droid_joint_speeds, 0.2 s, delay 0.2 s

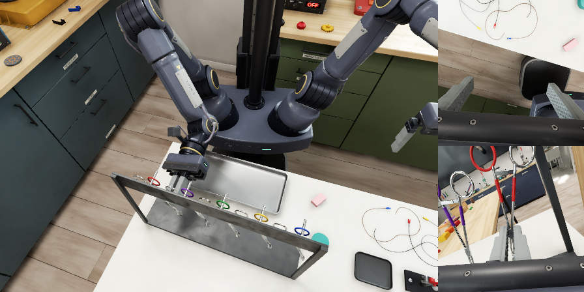R joints -4 20 14 132 -147 68 163, 529 -193 125, 97 -21 -8, -22 -91 -36, 8. L joints -5 3 -13 75 -19 98 -12, 383 379 218, 0 0 -100, 0 -100 0, 110. Torso joints 409. Camera 782 -28 730, -57 -9 -82, -12 99 -3

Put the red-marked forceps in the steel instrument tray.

[-0.01, -0.03, 0.01, 0.01, 0.02, -0.01, -0.01, 1.00, 0.00, 0.00, 0.00, 0.00, 0.00, 0.00, 0.00, 0.00, 0.000]
